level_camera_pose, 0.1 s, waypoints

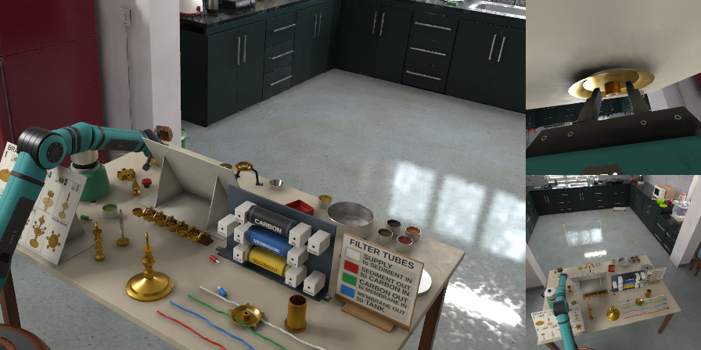R -370 1153 2319, 18 68 71, -97 0 24, 43. Base. Camera 1173, 2 46 89, 100 -5 0
R407788830518568571403500524043 B500500500

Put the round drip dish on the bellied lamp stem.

R407788830518568571403500524000
